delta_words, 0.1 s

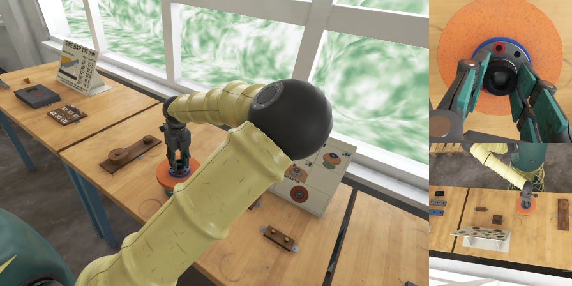R -104 613 661, -1 100 1, 82 0 57, 37. Base. Camera 760, 3 61 79, 100 -5 0

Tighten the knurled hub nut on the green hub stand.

R right 1 near 2 cw 28 close 10 B500500500
